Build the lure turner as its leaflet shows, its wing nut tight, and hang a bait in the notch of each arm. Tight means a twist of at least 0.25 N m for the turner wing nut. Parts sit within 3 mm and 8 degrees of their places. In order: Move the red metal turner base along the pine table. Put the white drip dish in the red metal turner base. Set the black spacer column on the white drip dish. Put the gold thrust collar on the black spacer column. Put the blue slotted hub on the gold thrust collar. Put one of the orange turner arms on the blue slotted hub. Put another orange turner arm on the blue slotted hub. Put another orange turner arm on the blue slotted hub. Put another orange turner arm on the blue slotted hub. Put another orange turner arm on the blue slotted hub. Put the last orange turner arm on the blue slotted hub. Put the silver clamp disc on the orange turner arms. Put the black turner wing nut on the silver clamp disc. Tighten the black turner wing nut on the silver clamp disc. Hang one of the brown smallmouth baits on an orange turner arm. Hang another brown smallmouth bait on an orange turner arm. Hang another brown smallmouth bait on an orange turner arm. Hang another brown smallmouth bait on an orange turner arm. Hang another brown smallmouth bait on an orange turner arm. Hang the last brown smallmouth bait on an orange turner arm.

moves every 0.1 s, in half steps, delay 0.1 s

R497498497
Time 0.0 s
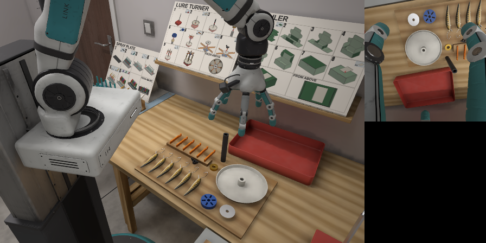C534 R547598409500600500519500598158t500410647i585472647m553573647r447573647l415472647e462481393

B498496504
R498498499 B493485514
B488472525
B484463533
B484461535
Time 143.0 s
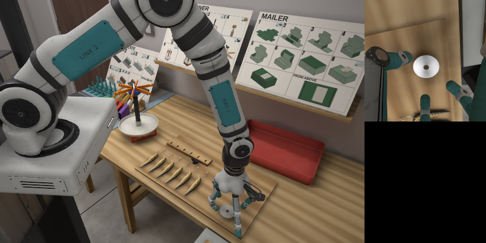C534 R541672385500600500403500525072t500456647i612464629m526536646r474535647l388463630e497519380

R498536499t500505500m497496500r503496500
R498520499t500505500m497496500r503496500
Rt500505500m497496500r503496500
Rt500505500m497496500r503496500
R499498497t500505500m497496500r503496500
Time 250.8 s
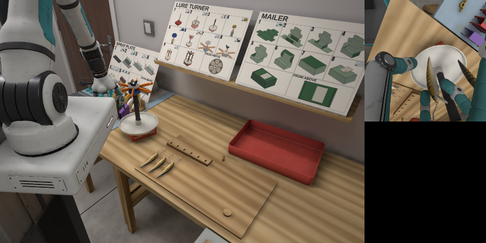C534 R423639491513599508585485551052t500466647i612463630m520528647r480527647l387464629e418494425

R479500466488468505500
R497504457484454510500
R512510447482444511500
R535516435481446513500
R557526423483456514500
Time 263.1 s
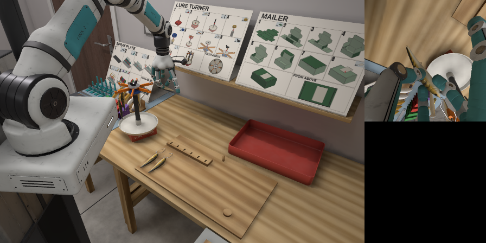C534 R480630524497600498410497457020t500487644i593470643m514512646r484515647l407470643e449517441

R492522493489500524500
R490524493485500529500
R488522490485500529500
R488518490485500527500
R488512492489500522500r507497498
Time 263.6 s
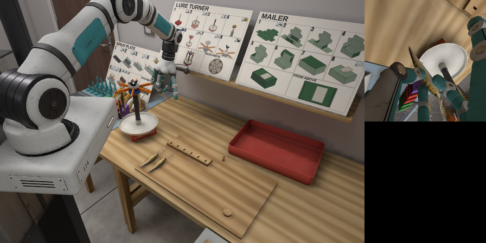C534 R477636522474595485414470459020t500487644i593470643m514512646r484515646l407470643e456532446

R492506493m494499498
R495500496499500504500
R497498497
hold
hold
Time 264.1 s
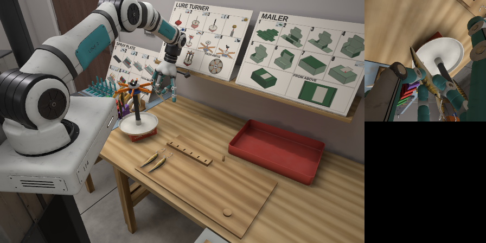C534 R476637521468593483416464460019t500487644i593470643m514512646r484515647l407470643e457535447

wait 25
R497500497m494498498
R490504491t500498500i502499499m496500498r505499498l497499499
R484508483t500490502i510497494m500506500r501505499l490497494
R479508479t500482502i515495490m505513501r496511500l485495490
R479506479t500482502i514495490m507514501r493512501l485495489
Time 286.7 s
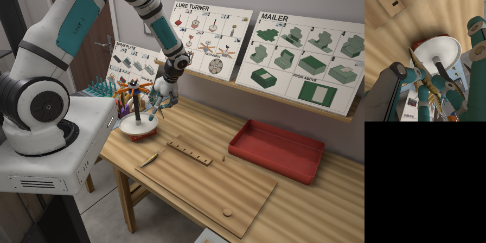C534 R477637490464591520423459549019t500487644i593470643m513511646r485516646l407470643e460503423

hold
hold
hold
hold
hold
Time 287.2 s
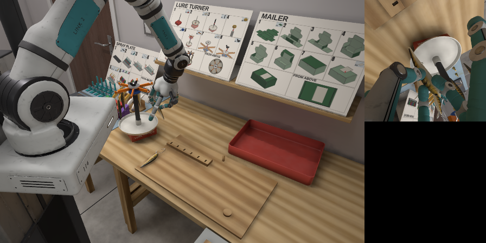C534 R477637490464591520423459549019t500487644i593470643m513511646r485516646l407470643e460503423

hold
hold
hold
hold
hold
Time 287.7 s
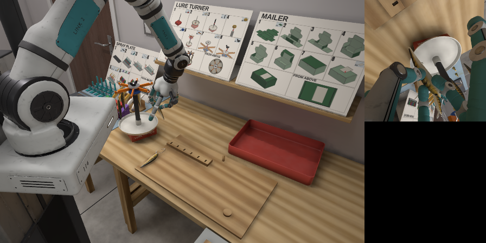C534 R477637490464591520423459549019t500487644i593470643m513511646r485516646l407470643e460503423

hold
hold
hold
hold
hold
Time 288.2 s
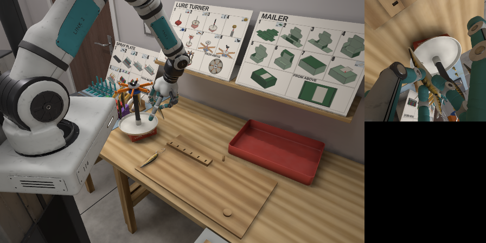C534 R477637490464591520423459549019t500487644i593470643m513511646r485516646l407470643e460503423

hold
hold
hold
hold
hold
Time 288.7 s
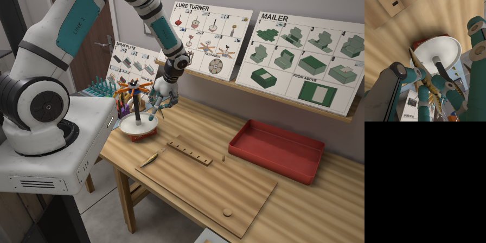C534 R477637490464591520423459549019t500487644i593470643m513511646r485516646l407470643e460503423

hold
hold
hold
hold
hold
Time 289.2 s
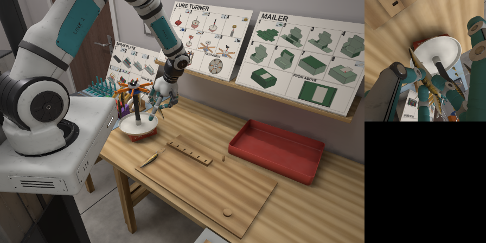C534 R477637490464591520423459549019t500487644i593470643m513511646r485516646l407470643e460503423

hold
hold
hold
hold
hold
hold
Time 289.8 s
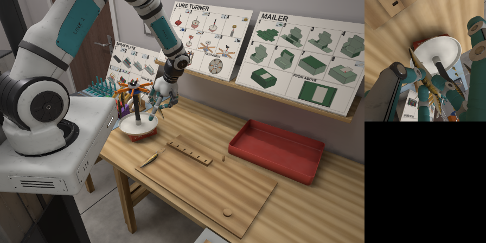C534 R477637490464591520423459549019t500487644i593470643m513511646r485516646l407470643e460503423

hold
hold
hold
hold
hold
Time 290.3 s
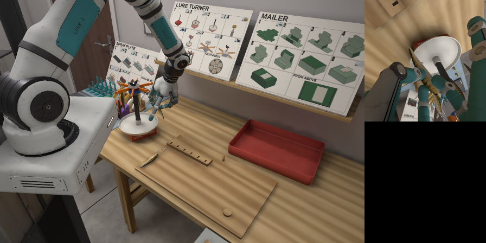C534 R477637490464591520423459549019t500487644i593470643m513511646r485516646l407470643e460503423

hold
hold
R487504500t500498500i502499499m496501499r505499498l498499499
R478508504t500491502i509497494m501507501r501504500l492497495
R472510504t500482503i513496491m505513501r497510501l483495489
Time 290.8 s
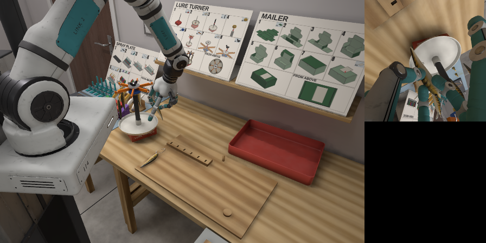C534 R475638490464591519423459549022t500484645i596469642m514513646r485516646l404469641e459503423

R474506504t500482502i514495490m506514501r495511501l484495489
R480504502i512496490l489497491
R489500501
Rt500498500m501502500r499502500l498499498
R501498498l498499498
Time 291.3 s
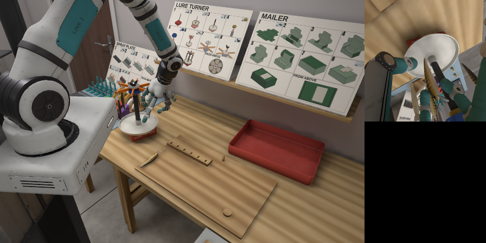C534 R471640491464591520423459549051t500466647i612464630m520527647r480527647l390465632e457503424

R518498489
R535500475498504499500l498499497
R530508463487516502500l497499497
R514518454474530504500
R498532447459548504500
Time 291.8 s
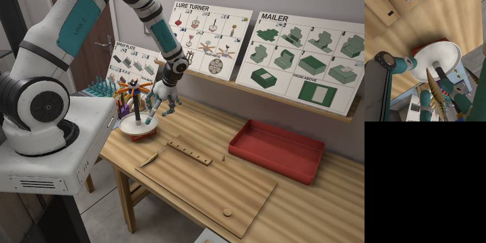C534 R477642484464592515431463562052t500466647i612463629m520527647r480527647l389464631e461504423

R489540440449562503500
R487542440446568500500
R487542441447568496500
R487542446446568492500
R489540448445568487500
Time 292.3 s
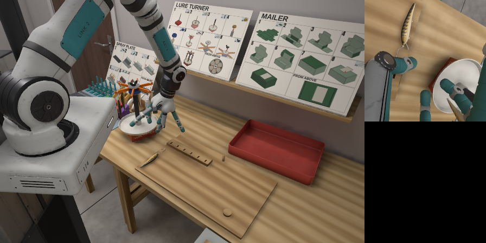C534 R474654468466594490483504598052t500466647i612463629m520527647r480527647l389464631e462510428

R489540448446568485500
R487542446447568482500
R489542448448566478500
R489536455455556478500
R492526464464542481500
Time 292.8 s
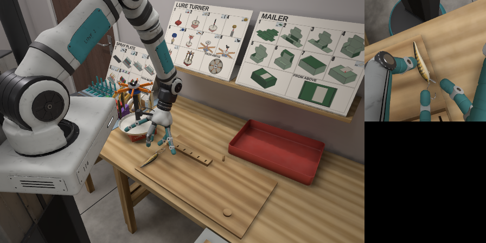C534 R471665454468588465543546578052t500466647i612463629m520527647r480527647l389464631e464520435

R496514480479524487500
hold
R497498497
hold
R497502497
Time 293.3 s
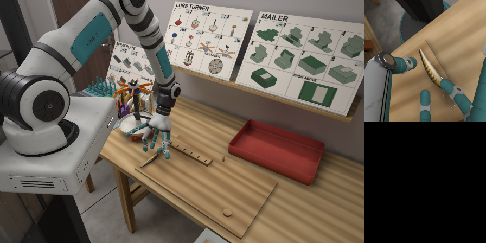C534 R471666452469586460554550568052t500466647i612463629m520527647r480527647l389464631e464522436

R492520491
R490538486
R491544487
R496540492
R497522497
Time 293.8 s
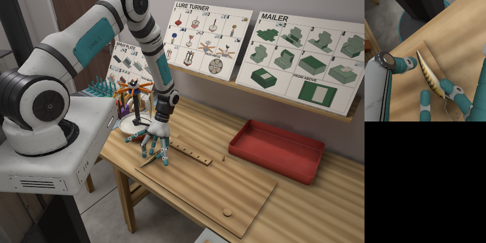C534 R469676450469586460553550568052t500466647i612463629m520527647r480527647l389464631e466528439

R499506497
hold
hold
R500502500t500502500m499499500r501499500l499500498
R501504503t500505500m497496500r503496500
R501504503t500508500m495494500r505494500
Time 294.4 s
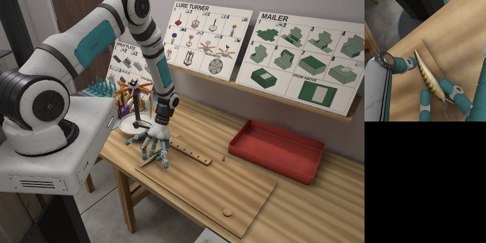C534 R469677450469587461554550568048t500467647i612463629m520525646r481525646l390464631e466529439

R501504503t500510500m493493500r506493500l497499497
R501504503t500511500m493492500r507492500
R503504503t500511500m492492500r500503500
Rt500503499i500500501m496498499r504499499l497499497
R502502501t500505497i498501503m493497497r507496498l501500500
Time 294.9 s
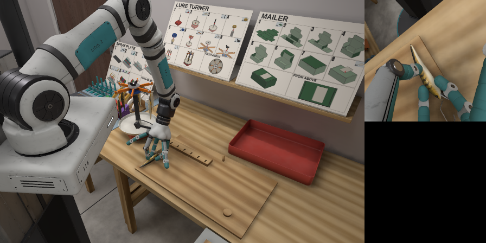C534 R470678451469586460554550568025t500482647i613463629m515514647r483517646l390465632e467531440

Ri494502505m494498497l503501503
R500498500i494502505l504501503
R498482499i494502505l503501502
R498464499i494502505r507498498l503501502
R496448501503500499500i494502505l505502504
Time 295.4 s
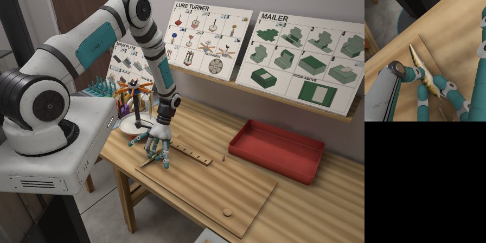C534 R471676452469586460554550568021t500486644i606466635m515513646r484514647l396466637e466528439

R491440501505494497500i494502504l506502504
R481424509511480493500i495502503l504501503
R468408515518468489500i496501502l501500500
R465396518525460487500i495501503l501500500
R465394518529456486500i495501503
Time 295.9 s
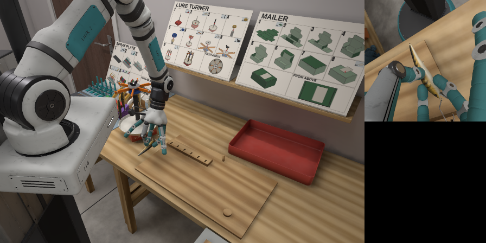C534 R466656455481592466544539581021t500486644i598468641m515513646r484514647l401468641e453506430

R469392520531456489500l503501502
R468392522532456491500i498501501l504501502
R462400528531454495500
R455416532528454498500l502501501
R455446532521462500500l501501500
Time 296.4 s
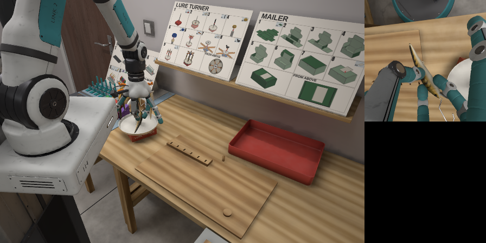C534 R457629462500600491506509599021t500486644i593470643m515513646r484514647l406469643e435485407

R460474527514472502500
R476492516506484502500
R492498504502494501500
hold
hold
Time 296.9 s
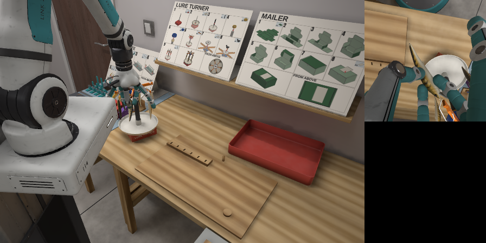C534 R450624468500600500488500599021t500486644i593470643m515513646r484514647l407470643e432483404

R501498498
hold
R502500501
hold
hold
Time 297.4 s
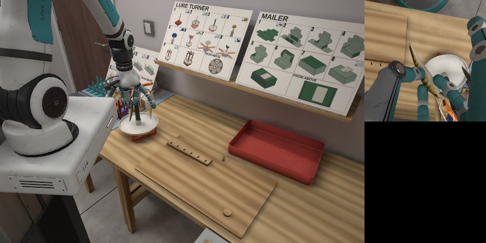C534 R451624468500600500488500599021t500486644i593470643m515513646r484514647l407470643e432483404

R501498498
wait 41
R497510495500504500500
R495520494500506500500
R497522495
R499518497
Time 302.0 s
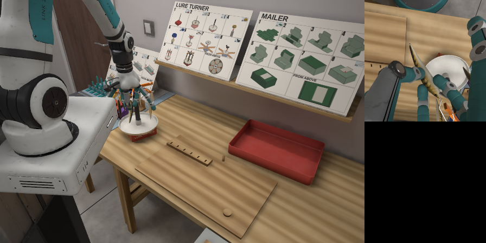C534 R450627467500600500491500600021t500486644i593470643m515513646r484514647l407470643e433484407

R500518500504500499500
R500518500510500501500
R499520502520500502500
R498520506526500504500
R498516506524500503500
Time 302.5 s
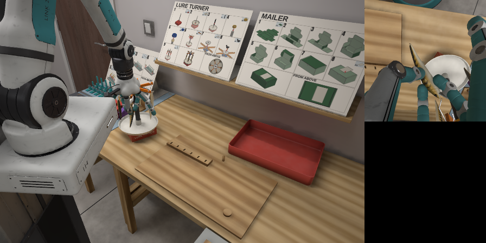C534 R450632469499600510491490599020t500486644i593470643m515513646r484514646l407470643e434485408

R500512506520500502500
R498510506518500501500
R498508506518500501500
R499506504515500500500
R501506503511500499500
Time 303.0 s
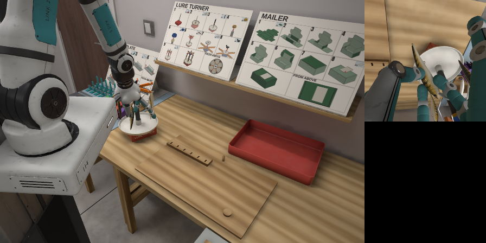C534 R450636471498596528492472596020t500486644i593470643m515513646r484513646l407470643e435485408

R500504500508500500500
R499504502508500502500
R499504502510500501500
R500504500
hold
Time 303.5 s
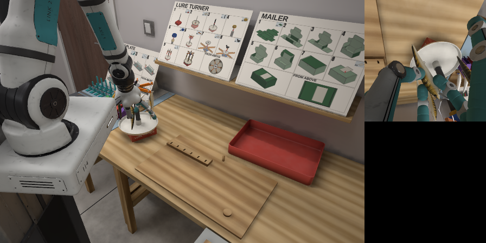C534 R450637473497594535492465593020t500486644i593470643m515513646r484514646l407470643e436486409

hold
hold
hold
hold
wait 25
R495504509m495498498r505498498
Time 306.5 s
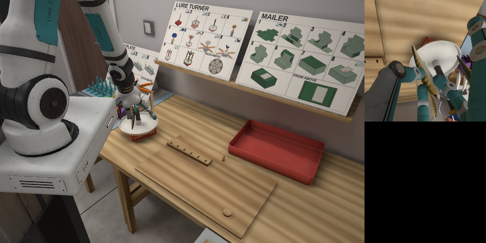C534 R450637473497593535492465593020t500486644i593470643m515513646r484514646l407470643e436486409

R492510519t500491502i505498497m500505500r500505500l495498498
R490510524t500474504i513496492m510519501r491519501l490496494
R491508522t500469503i515495489m516527501r487524501l484495489
R493504515t500472500i512496491m515524500r485524500
R498500508i509497492l490497492
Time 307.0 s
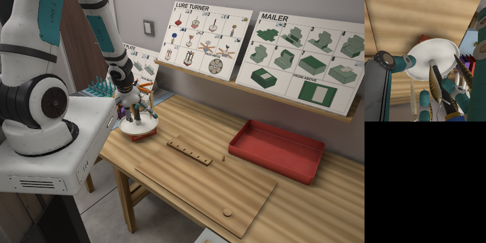C534 R448639478497594535492465593073t500455647i607465634m527536647r474535647l392465634e436489414

Rt500492499r495508499
R502498494
R501500477i501500499
R502496461m500501500
R502482459
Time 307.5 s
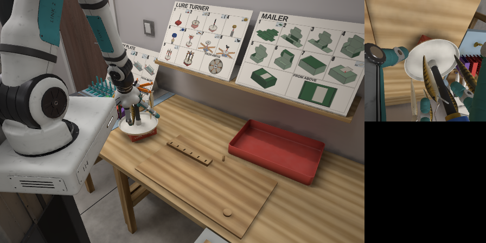C534 R448639475497594535492465593090t500447646i613463629m531542647r469543646l388464630e436488412

R500468465
R501462477
R503462490
R506462495
R508460496
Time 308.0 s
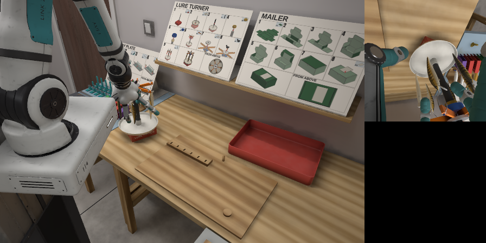C534 R449629470497593536492464593090t500447646i613464629m531543647r469543646l388464630e433482401

R512456495
R537442497
R566430497
R588438492
R595456485500500500500
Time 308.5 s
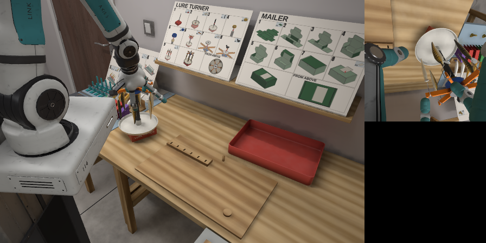C534 R462614469497593536492464593090t500447646i613464629m531543647r469543646l388464630e432478388

R582470479
R559480478
R530488484
hold
hold
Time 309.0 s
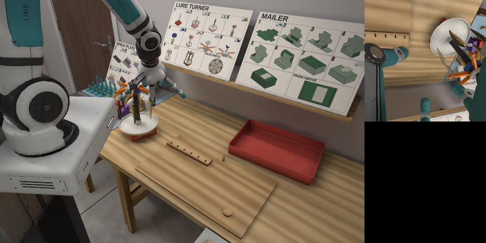C534 R475609465497593536492464593090t500447646i613464629m531543647r469543646l388464630e434478386

hold
hold
hold
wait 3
R485498522498482493500t500503500m498497500r502497500
R470496549496464486500t500507500m496494500r504495500
